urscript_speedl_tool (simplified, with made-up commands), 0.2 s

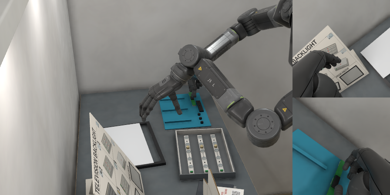R 156 1000 1940, 1 100 -3, -9 3 100, 20, tips 16 23 107, 17 72 108, 6 44 74, -10 40 66, -22 39 60. L 11 774 1382, 0 100 0, 100 0 9, 96, tips 15 12 123, 21 -106 124, 4 -106 125, -13 -107 122, -28 -104 102. Base. Camera 1827, -2 46 89, 100 5 0

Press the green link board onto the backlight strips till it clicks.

right: speedl(in_tool([-0.004, -0.010, 0.040, -0.04, 0.04, 0.06]), a=5)
right: rq_move(202)
right: set_thumb([0.000, 0.000, 0.000])
right: set_index([0.000, 0.000, 0.000])
right: set_middle([0.000, 0.000, 0.000])
right: set_ring([0.000, 0.000, 0.000])
right: set_little([0.000, 0.000, 0.000])
left: speedl(in_tool([0.000, 0.000, 0.000, 0.00, 0.00, 0.00]), a=5)
left: rq_move(0)
left: set_thumb([0.000, 0.000, 0.000])
left: set_index([0.000, 0.000, 0.000])
left: set_middle([0.000, 0.000, 0.000])
left: set_ring([0.000, 0.000, 0.000])
left: set_little([0.000, 0.000, 0.000])
set_base([0.000, 0.000, 0.00])
